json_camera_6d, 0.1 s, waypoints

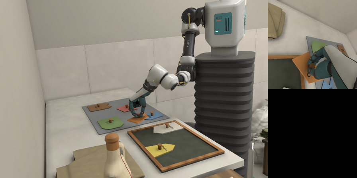R 23 124 1105, 10 96 26, -97 2 26, 7, tips 15 36 125, 24 58 126, 6 60 126, -10 41 61, -21 39 55. Base. Camera 483, -8 -97 -25
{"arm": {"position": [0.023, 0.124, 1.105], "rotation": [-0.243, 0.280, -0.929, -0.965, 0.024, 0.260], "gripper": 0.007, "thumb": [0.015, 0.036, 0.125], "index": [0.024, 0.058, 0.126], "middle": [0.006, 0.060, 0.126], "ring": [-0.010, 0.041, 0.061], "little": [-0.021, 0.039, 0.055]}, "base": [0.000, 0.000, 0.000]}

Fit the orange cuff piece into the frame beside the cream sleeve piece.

{"arm": {"position": [0.035, 0.137, 1.084], "rotation": [-0.480, 0.276, -0.833, -0.872, -0.045, 0.487], "gripper": 0.000, "thumb": [0.015, 0.041, 0.124], "index": [0.023, 0.056, 0.125], "middle": [0.006, 0.056, 0.124], "ring": [-0.010, 0.041, 0.061], "little": [-0.021, 0.041, 0.054]}, "base": [0.000, 0.000, 0.000]}
